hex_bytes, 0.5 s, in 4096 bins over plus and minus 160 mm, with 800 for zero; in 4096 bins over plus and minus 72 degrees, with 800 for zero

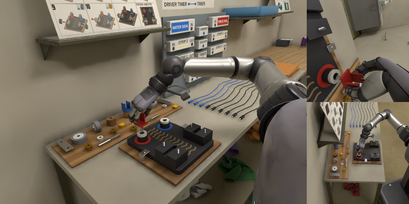R -61 324 604, -30 90 31, -71 1 -70, 26, tips 13 20 104, 20 58 105, 5 58 105, -8 36 46. Base. Camera 426, -2 40 92, 100 5 0

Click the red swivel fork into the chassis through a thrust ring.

84280D8837FC7F3803DC5800800800800800800800800800800800800800800800
